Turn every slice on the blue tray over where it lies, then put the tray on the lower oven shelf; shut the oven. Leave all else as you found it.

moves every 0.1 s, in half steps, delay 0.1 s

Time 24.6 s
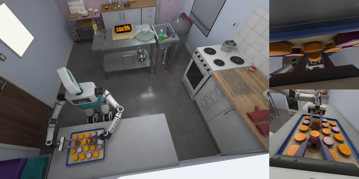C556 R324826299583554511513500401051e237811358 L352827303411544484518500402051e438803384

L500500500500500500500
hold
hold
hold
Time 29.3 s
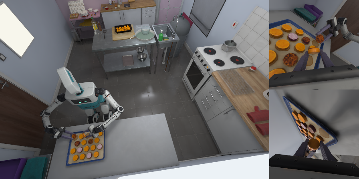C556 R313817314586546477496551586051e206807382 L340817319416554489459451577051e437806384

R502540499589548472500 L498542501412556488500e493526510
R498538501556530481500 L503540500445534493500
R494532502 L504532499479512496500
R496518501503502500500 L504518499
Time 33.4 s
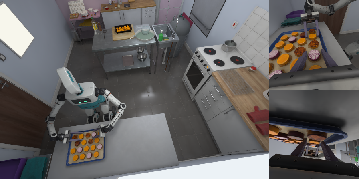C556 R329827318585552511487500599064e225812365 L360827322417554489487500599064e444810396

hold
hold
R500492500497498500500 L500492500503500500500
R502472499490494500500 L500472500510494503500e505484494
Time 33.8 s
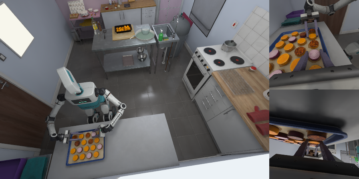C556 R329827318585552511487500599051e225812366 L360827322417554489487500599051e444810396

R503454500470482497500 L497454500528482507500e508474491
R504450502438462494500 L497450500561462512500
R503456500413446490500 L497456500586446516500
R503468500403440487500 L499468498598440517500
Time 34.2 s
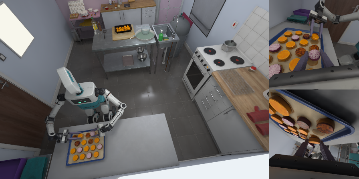C556 R330818318584553511468533589051e226810363 L359818322416553489468467589051e445806394

R503478500403438487500 L500480500599440519500
R503488500402438488500 L497490500599442519500e511482504
R503494500402440488500 L497494500599442519500e512476503
R503498500402440488500 L497496500600444518500
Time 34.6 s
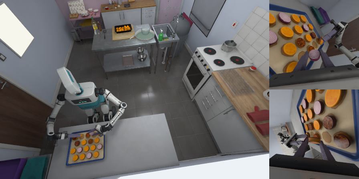C556 R330814318584553511446581522051e229811362 L359814321414549489449417523051e447802395

R503502500402438488500 L498500501600444518500
R503508500403438490500 L499506498602444516500
R503514500403438490500e505510504 L497514500602446516500
R503522500402436488500e504512505 L497524500600446518500
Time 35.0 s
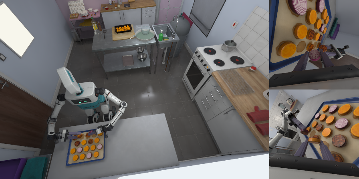C556 R331815318584554511462571440051e232813362 L358815321412547489468426441051e449798395

R503530500403436487500e506518508 L498532501600446518500
R503540500404438489500e507522512 L498538501600448518500
R500542500421450491500 L500540500584458515500
R497536500456474495500 L503538500546478508500
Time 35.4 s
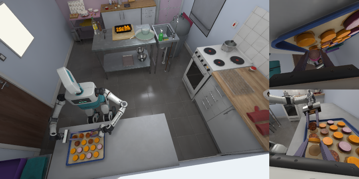C556 R332822318583554511506512401051e233817363 L358822321411544488507487401051e450797397

R496528498 L506528501
R497514500 L503514500
hold
hold
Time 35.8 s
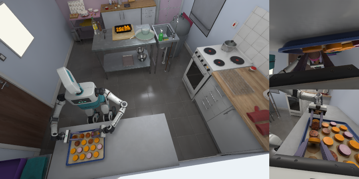C556 R331826318583554510512500401051e233819366 L359827322411544489513500401051e450799398

R498502501500498500513 L500500500500500500513
hold
R500502500
hold
hold
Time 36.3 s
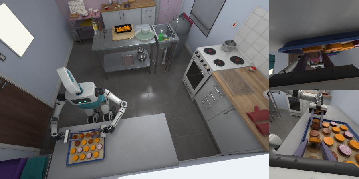C556 R331827318583554511513500401064e233820366 L359827322411543489513500401051e450799398

hold
R500490500 L500488500
R500464500 L500460500
R506452488 L514448502500500497500
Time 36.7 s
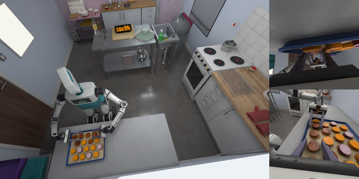C556 R331826318583554511513500401064e233819365 L359826322411544489513500401064e450799398

R525470459 L549470506501500492500
R539492436 L579494509502500489500
R545500427 L590504510503500490500
R538500437 L574502510501500492500
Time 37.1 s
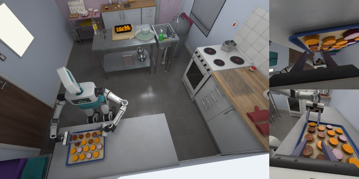C556 R335820310583554511513500401064e240814358 L368819323413548489513500401064e453794400

R521500467498502501500 L539502506
R504502489
R499502498
hold
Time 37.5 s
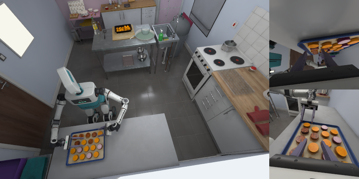C556 R340820302583555511513500401064e248811354 L378820324415551489513500401064e455792404

R500508500 L500508500
R500526500 L500526500e500500500
R502538499 L499538498
R502534499 L499532498
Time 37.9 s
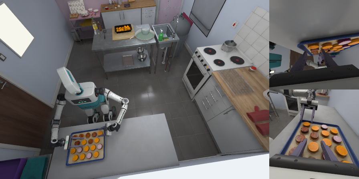C556 R340822302583555511513500401064e247812354 L378822324415551489513500401064e455792404

R500520500 L500522500
R500510500 L501510502
hold
L500500500
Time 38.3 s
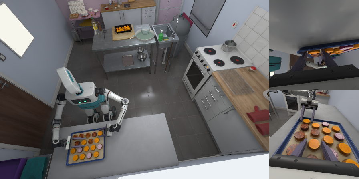C556 R341827302583554511513500401064e248814356 L378827324415551489513500401064e455794404

hold
R500498500500500500484 L500500500500500500484
hold
hold
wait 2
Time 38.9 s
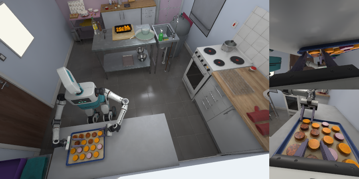C556 R341827302583555511513500401051e248814356 L378827324415551489513500401064e455794404

hold
R500492500503502500500 L500492500497502500500
R500472500510506500500 L499472498490506497500
R500456500529518499500 L497454500471518494500
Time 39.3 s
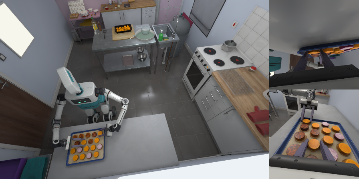C556 R341827302583555511512501401051e248814355 L378827324415551489512499401051e455794404

R501452502562538503500 L496450501438538491500
R503456500588554507500 L497456500413554487500
R503466500596558508500e492484493 L497468500405560486500
R503480500600558508500e492488496 L497480500403560487500
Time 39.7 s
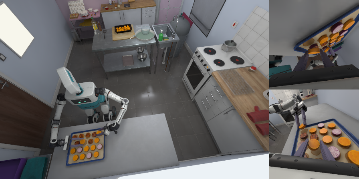C556 R341817302585552511486541410051e248811354 L377817324416553489486459410051e454793403

R503488500602558509500 L497490500403562487500
R503494500602558509500 L497494500402562486500e494508492
R503498500602558509500 L497498500402562486500
R503502500602556509500 L497500500402562486500
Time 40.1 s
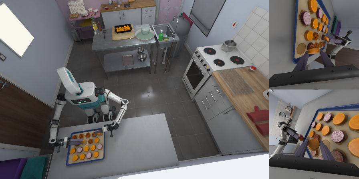C556 R342814302586550511454585475051e246809353 L377814324416553489451417474051e453795401

R503506500602556509500 L497506500403562487500
R500514500602556509500 L497514500402562486500
R501524502603554508500 L497524500402562486500e493520500
R503530500603552508500 L497532500405562486500e492522503
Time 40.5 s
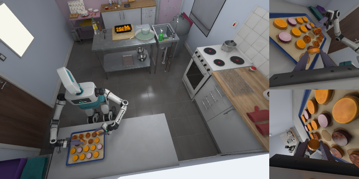C556 R342815302588547511456568558051e245810354 L376815324416554489451435558051e451800401

R502538499602552509500 L499538498405560486500e492524503
R500542500584544510500 L498540501420552487500
R497538500545524504500 L501536502457528492500
R496528501e494506505 L504528499
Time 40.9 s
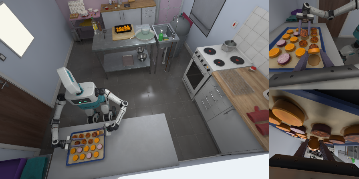C556 R342823302589544511484506599051e244813356 L376823324417555489483494598051e450805401

R497514500 L504516499
L501504502500500500500
R499502498501500502500
hold
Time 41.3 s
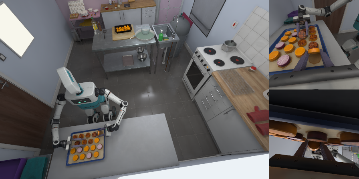C556 R342827302589543511487501599051e243814357 L376826324417554489487500599051e449806402

hold
R500502500500500500514 L500502500500500500514
R500502500500500500513 L500502500500500500513
hold
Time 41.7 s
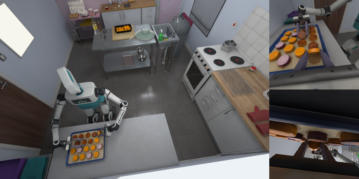C556 R342827302589543512487500599051e243813357 L376826324417554489487500599051e449806403

hold
hold
hold
R500486500 L500490500
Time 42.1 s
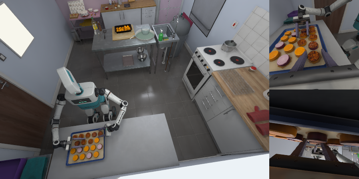C556 R342827302589543512487500599064e243814357 L376827324417554489487500599064e450807403

R500458500 L500464500
R495446486500502503500 L498452487
R480468453498504507500 L487470455
R468496424500504510500 L478494427
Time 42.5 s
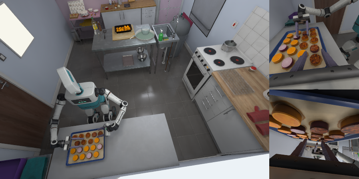C556 R341819299589545510488500599064e243810355 L376820322417554489487500599064e449805401

R464504415500506510500 L475502416
R470502430497506510500 L480500430
R484502462498504507500 L488500464
L497500490
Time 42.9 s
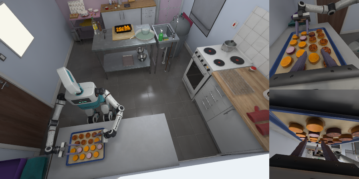C556 R334819284586551507492500600064e250800349 L371820306417554490487500599064e439803386

hold
R500500500
R499508498 L500508500500500500500
R500526500 L500526500
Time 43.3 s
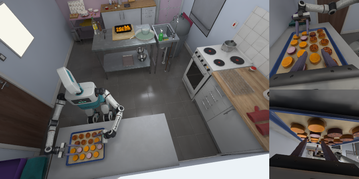C556 R334820283585552507492500600064e251799348 L371820306417554489487500599064e438803385

R501538502 L499538498
R500534500 L499534498
R500520500 L500522500
R500510500
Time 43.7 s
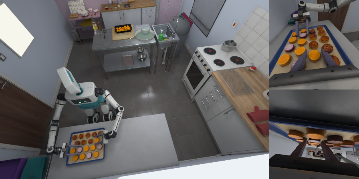C556 R334826283585551507492500600064e251802349 L371826306417554489487500599064e437806385

L500502500
hold
hold
R500500500500500500484 L500500500500500500484
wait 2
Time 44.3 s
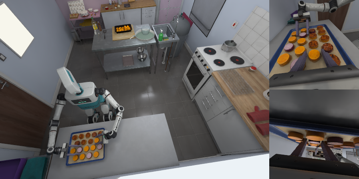C556 R334827283585552507492500600064e251803349 L371827306417554489487500599064e437806386

hold
hold
hold
R500492500497498500500 L498492501503498500500
R501472502490494500500 L498472501510494503500
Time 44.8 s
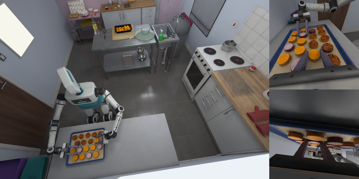C556 R334827283585551507492500600051e251803349 L371827306417554489487500599051e437806386

R503454500472482499500 L499454498528482507500e508476494
R503450500438462497500 L499450498560462513500
R503456500414446494500 L497458500586446516500
R503468500402440493500e501484494 L498468501598440517500
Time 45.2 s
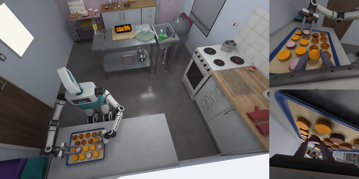C556 R334818283585552507473533590051e252799348 L371818306415552489468467589051e439803385

R504480499401440494500 L497478500598440517500
R503488500402440493500 L497488500599442519500
R503492500402438493500 L497494500600442518500e508484501
R503498500401438494500 L500498500600444518500
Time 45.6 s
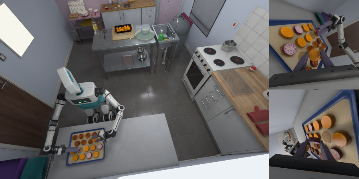C556 R335814283585553506448581526051e252797347 L370814306414550489449417523051e440799385

R503500500401438494500 L498500501600444518500
R503508500401438494500 L497506500600444518500
R503516500402438493500 L497514500602446519500e506492505
R503522500402438493500 L499524498603446518500
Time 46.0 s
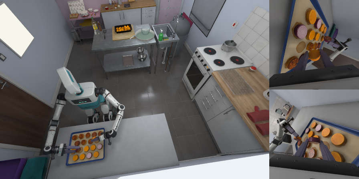C556 R336815283584553506460571442051e254798347 L369815306412547489468426441051e442797386

R502530499402438496500 L499532498602446516500
R503540500404438494500 L498540501599448516500
R503540500421448494500e499514506 L498540501584458515500
R497538500456472498500 L503536500544478509500
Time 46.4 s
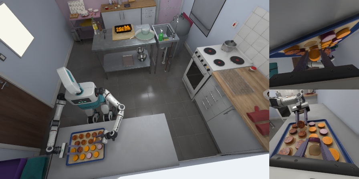C556 R336822284584554507500512401051e255801348 L369822305411545489506488401051e443797387

R492528499 L504528502512494503500
R497514500 L503514500502498499500
hold
hold
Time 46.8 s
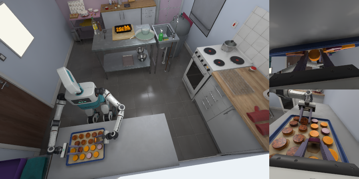C556 R335826283584554506508500400051e254803349 L370827305411544488513500401051e443799387

R500502500500500500513 L500502500500500500513
hold
hold
hold
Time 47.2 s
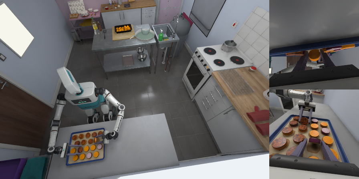C556 R335827283584554506508500400064e254803349 L370827305411544488513500401063e443799387

R500498500 L500496500
R500478500 L500474500
R502452499 L502448499e506474495
R525456504 L519454476499496496500e497470482
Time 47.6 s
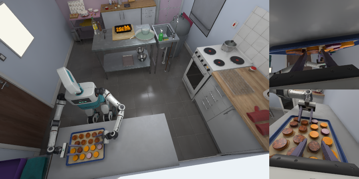C556 R335824283584554506508500400064e254803349 L370823305411544488513500401064e443798387

R556484508 L543482443501490492500e482472469
R574500510 L555502427503488490500e469472458
R574500510 L555504427502488489500
R549500506 L536502451501490492500
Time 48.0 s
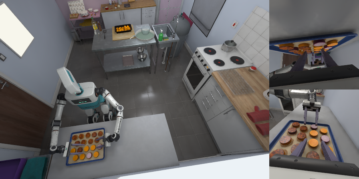C556 R347820285584555507508500400064e259800347 L379819294415549483520500402064e440792381

R517500502 L514502482
R500500500 L503502498
hold
R500502500 L500502500
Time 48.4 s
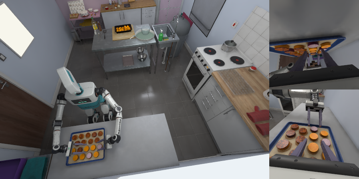C556 R352820286584555506508500400064e263800347 L382819289416551481523500403064e436789377

R500516500 L500518500
R500536500 L500536500
R502538499 L499538498
R500526500 L499526498
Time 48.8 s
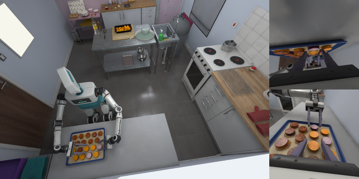C556 R352825286584555506508500400064e263802347 L382825289417551480523500403064e436791378

R500514500 L500514500
hold
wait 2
R500500500500500500484 L500500500500500500484
hold
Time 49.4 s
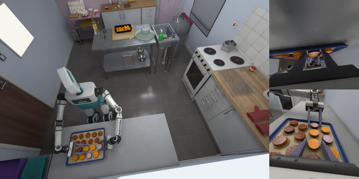C556 R352827285584554506508500400064e263804348 L382827289416551480523500403064e435793378

hold
hold
hold
hold
R500492500503502500500 L498492501497502500500
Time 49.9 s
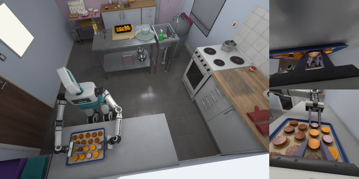C556 R352827285584554506508500400051e263804348 L382827289416551480523500403051e435793378

R501472502509506498500 L498472501490506497500
R503454500529518499500 L497454500471518491500
R501450502563538501500 L497450500440538483500
R503456500588554502500 L497456500414554479500
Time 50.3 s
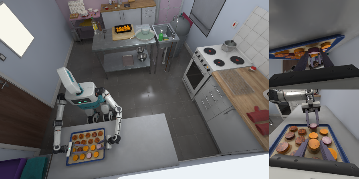C556 R352820286585553506497517401051e263802347 L382820289417552480513483402051e436791378

R502468499597558503500e494484495 L497468500406560478500e496490495
R502480499600558503500 L496480498405562476500e495490494
R500488500601558505500 L497488500405562476500
R503494500602558504500 L497494500405562476500
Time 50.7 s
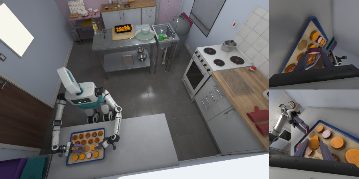C556 R353814285586550507461575447051e262799346 L381814289417553481466426441051e435789377

R503496500602558504500 L499498498405562476500
R503502500602556504500 L497502500405562476500
R503506500602556504500 L497508500405562476500
R504514502602554504500 L497514500403562477500e498512501
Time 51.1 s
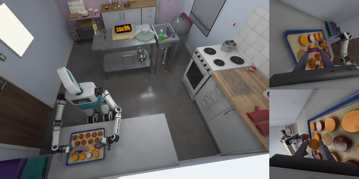C556 R353814285588548507453582531051e262799347 L381814289418554481443421523051e434791376

R501522502602554504500 L497522500405562476500e498512501
R500532500602554504500 L499530498405562476500e497516502
R502540499602552504500 L497538500406562478500e493524500
R502542499585542504500 L500542500423552480500e494522502
